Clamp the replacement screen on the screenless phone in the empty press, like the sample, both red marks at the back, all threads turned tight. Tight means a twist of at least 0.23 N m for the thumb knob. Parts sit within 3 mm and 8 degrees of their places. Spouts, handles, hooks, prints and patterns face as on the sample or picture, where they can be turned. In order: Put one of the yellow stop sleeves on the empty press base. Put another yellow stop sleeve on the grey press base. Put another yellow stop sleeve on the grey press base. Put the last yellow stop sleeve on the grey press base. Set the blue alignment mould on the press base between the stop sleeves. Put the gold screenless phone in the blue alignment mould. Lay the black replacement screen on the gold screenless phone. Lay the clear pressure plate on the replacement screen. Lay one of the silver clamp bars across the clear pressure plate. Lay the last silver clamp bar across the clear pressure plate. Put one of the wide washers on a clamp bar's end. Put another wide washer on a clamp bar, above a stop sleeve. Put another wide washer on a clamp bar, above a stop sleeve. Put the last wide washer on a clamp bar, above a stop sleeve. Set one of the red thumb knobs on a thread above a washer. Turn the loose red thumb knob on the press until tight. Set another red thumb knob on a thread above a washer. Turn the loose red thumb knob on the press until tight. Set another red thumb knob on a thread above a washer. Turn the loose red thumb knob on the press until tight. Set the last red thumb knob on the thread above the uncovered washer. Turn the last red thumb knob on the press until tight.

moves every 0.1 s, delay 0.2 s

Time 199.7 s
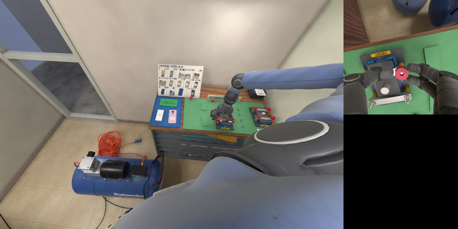C552 R590705394500600500406500535030t500472659i515524660m485526660e664563337 E472552

R495484506499498499500
R489485513500496500500
R482489523500494500500
R478493531500493500500
R474497537500492500500
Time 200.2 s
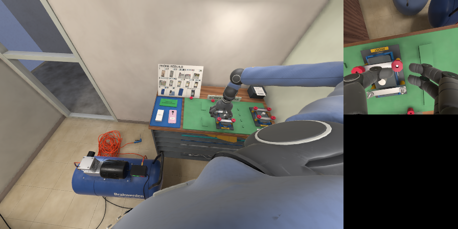C552 R586699400500600500405500530034t500471659i515527661m485527660e662565340 E472552

R471497542500492500500
R469498543500491499500
R469498543501491499500e467527531
R469498543501490499500
R470498543501491499500
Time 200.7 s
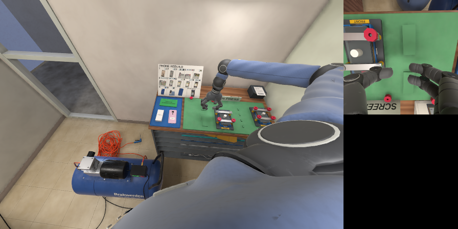C552 R571698422500600499401500514034t500471659i515527661m485527660e648581354 E472552

R469499542501491500500
R469498543501491500500
R470498543501490499500
R470500543501490499500e455509530
R470507541501491499500e455499530
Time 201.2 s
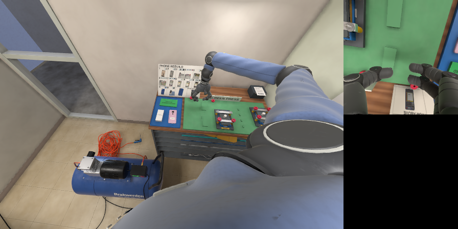C552 R555698446500600499400500497034t500471659i515527661m485527660e627591370 E472552

R473513538502492500500e456492530
R482519526502492500500e466492522
R492521513502494500500e478497513
R497515503
hold
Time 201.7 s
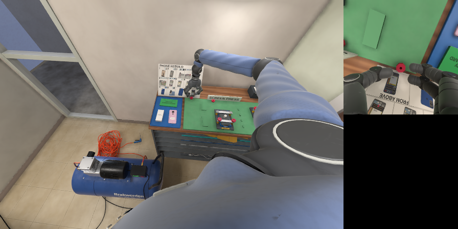C552 R544707463500600499402500482034t500471659i515528661m485527660e608589382 E472552

R500499498501500500500
hold
R499499499
R500502500
R502505501500501500500
